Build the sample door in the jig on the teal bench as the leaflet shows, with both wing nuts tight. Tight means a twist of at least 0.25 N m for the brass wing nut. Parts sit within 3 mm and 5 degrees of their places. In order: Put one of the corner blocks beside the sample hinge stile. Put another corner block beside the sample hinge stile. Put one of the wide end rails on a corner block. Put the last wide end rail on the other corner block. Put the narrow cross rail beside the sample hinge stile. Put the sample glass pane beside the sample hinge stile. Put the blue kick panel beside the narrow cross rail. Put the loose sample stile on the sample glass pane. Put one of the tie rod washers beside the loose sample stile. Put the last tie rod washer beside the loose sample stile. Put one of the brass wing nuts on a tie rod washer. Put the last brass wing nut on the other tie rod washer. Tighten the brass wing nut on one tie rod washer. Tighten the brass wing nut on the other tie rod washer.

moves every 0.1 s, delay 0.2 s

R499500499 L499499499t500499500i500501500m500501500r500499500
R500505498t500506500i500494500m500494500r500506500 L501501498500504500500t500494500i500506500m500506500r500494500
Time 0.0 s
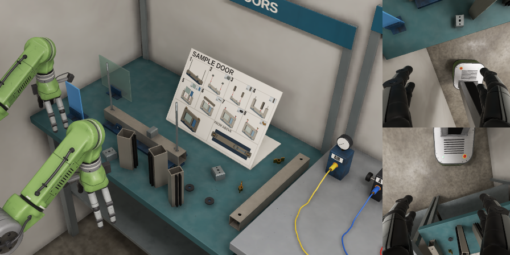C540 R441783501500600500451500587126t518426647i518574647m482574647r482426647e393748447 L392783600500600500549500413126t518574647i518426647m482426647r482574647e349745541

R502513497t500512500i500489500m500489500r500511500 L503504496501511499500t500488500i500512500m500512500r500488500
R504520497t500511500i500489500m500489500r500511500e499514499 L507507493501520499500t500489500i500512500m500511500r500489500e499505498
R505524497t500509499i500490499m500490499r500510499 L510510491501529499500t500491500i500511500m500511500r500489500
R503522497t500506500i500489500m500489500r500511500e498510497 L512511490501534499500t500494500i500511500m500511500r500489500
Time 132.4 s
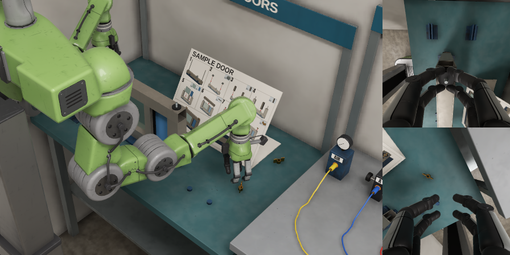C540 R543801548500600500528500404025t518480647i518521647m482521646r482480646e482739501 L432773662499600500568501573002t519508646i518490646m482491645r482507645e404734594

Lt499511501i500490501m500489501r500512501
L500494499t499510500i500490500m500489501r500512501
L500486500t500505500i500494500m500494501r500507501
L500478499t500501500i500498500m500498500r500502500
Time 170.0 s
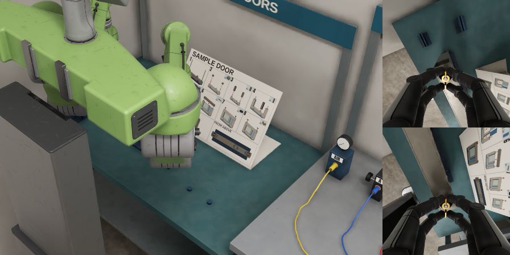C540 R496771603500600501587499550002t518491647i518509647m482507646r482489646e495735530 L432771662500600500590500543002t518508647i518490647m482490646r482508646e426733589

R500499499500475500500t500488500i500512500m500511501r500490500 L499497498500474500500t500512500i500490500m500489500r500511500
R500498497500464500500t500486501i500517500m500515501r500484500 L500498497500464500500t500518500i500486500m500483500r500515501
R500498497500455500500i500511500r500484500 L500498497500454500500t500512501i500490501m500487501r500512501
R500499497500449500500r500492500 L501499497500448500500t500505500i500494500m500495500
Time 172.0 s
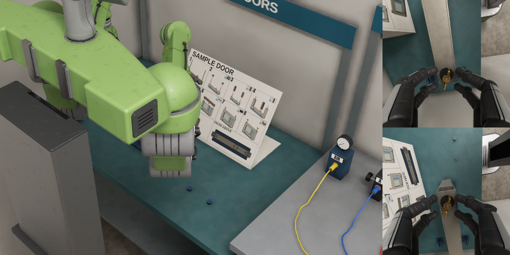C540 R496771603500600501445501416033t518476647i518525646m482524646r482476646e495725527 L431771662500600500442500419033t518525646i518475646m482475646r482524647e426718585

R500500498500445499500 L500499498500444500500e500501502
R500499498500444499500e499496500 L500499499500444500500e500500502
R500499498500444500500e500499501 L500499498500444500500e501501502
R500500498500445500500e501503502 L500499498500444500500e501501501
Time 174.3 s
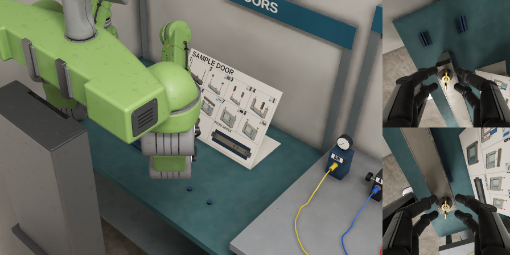C540 R496770603501600501588499547033t518476647i518525646m482525647r482476646e495719525 L432770662500600500590500544033t518525646i518475646m482475646r482524647e425716585

R500500498500501500500t500506500i500496500m500495500r500504500 L500499498500501500500t500495500i500505500m500504500r500495500
R500499498500503500500 L500499498500502500500
R500499498500504500500t500505500i500496500m500495500r500504500 Lt500495500m500504500r500495500
R500499499500504500500t500506500i500496500m500495500r500504500e500499502 L500499498500502500500t500495500i500505500m500504500r500495500e501505502
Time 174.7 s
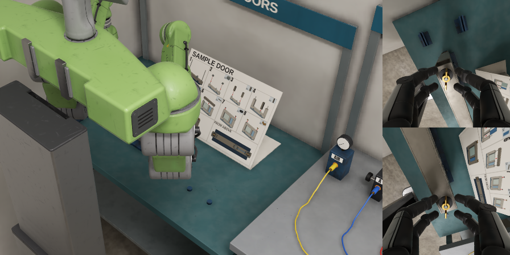C540 R496770603501600500589499545025t518481647i518522646m482521647r482479646e494719525 L431770662500600499590500543025t518520646i518479646m482478646r482521647e425716585

Rt500505500i500496500m500495500r500504500 Lt500495500i500505500m500504500r500495500
R500499498500502500500t500505500i500496500m500495500r500504500 Lt500495500i500505500m500504500r500495500
R500498498501502500500t500505500i500496500m500495500r500504500 L500498499501502500500t500495500i500505500m500504500r500494500
R500499498501504500500t500505500i500496500m500495500r500504500 L500499498501505500500t500495500i500505500m500504500r500494500
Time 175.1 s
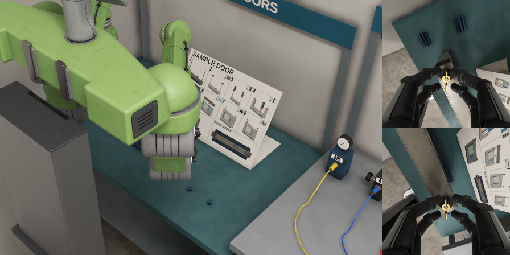C540 R496770603501600500591499541014t518487647i518517646m482515647r482483646e494719526 L431771662500600499591500541014t518514646i518485646m482483646r482515647e426717585

R500499498500510500500t500505500i500496500m500495500r500504500 L500498498500510500500t500495500i500505500m500504500r500494500
R500500498500517500500t500501499i500495500m500495500r500504500 L500498498500516500500t500495500i500505500m500504500r500494500
R501500499500526500500t500500499i500495500m500495500r500504500 L500499499500526500500t500495500i500505500m500504500r500499499
R501500499500535500500i500495500m500500499r500504500 L500500498500536500500t500495500i500500499m500504500r500499499
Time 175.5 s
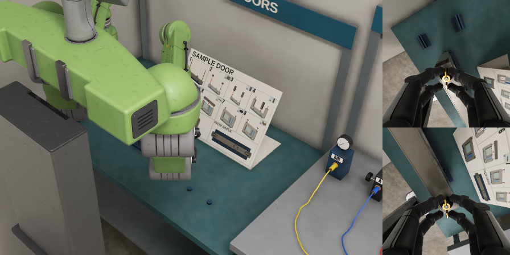C540 R496770603501600501596499529007t518490647i518513646m482511647r482487646e494720526 L431770662500600500596500529004t518509646i518489647m482487646r482511648e426718585

R500499498500544500500i500495500m500501499r500504500 L500500498500545500500t501500500m500505500
R500499498501551500500i500495500r500504500 L500500498500551500500i500500499m500505500
R500499498501554500500t500501500i500495500r500504500 L500499498500555500500t500502500i500501500m500505500
R500500498501555501500r500504500 L500499498500556500500t500494498i500508497m500507497r500490496
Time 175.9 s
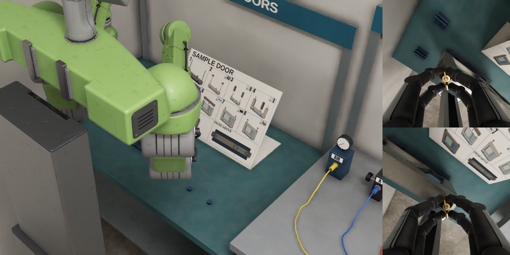C540 R496770603501600500595499469003t518488647i518507647m482512647r482492646e494723526 L432771662500600500595500468003t519507647i518488647m482492647r482512647e426721586

R500499498500555501500t500513494i500484491m500482492r500515492 L500499498500556500500t499481490i500526486m500523486r500472485
R500499498500556500500t500525486i500469478m500465479r500530479 L500499499500556500500t500471481i500540473m500536472r500458471
R500499499500556500500t500533478i500459466m500456467r500539467 L500498499500556500500t500470478i500543467m500540466r500456466
R499498499501555500500i500460467 L500498499500556499500i500542469m500539468r500457467
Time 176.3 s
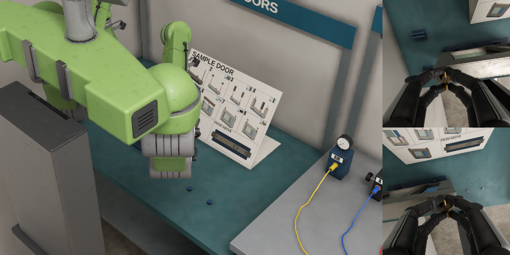C540 R496771603501600500536500407000t518490646i518504645m482510646r482496645e495727527 L432771662500600499534500406000t519504645i518490645m482495645r482509646e426724586

R499498499501555500500r500538469 L500498499500556499500t500471479
R499498499501555500500i500460467m500458469 L500498499501556500500
R499498499500555501500t501530481 L500498499501555500500
R499498499500555501500 L501498499500556500500
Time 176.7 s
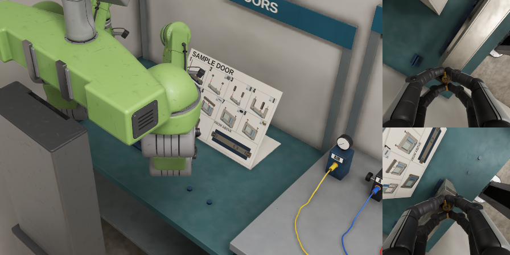C540 R496771602501600501459501409000t518491645i518504645m482510645r482497644e495730528 L431771662500600500456500410000t519503645i518490645m482495645r482508646e426727587

R499498500501555500500e500501504 L501498499500556500500e501502504
R499498500501555500500 L501498499500556500500
R499498500501555500500e500500503 L501498499500556500500e500499502
R500498500501555501500 L501498499500556500500
